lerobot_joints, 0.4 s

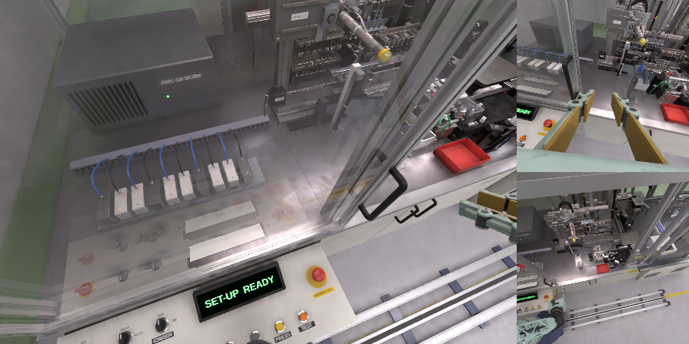R joints -3 21 138 75 58 26, 497 303 343, -6 81 -58, 100 7 -1, 45. Torso joints 163. Base. Camera 5 276 760, 19 52 -83, 94 -35 0
{"j1.pos": -3.4, "j2.pos": 21.1, "j3.pos": 137.6, "j4.pos": 74.6, "j5.pos": 57.7, "j6.pos": 26.4, "grip.pos": 26, "t1.pos": 162.8, "forward.pos": 0.0, "left.pos": 0.0, "turn_left.pos": 0.0}

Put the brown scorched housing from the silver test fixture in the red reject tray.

{"j1.pos": -1.6, "j2.pos": 21.7, "j3.pos": 136.9, "j4.pos": 77.3, "j5.pos": 57.3, "j6.pos": 26.5, "grip.pos": 26, "t1.pos": 162.9, "forward.pos": -0.1, "left.pos": 0.0, "turn_left.pos": 0.0}
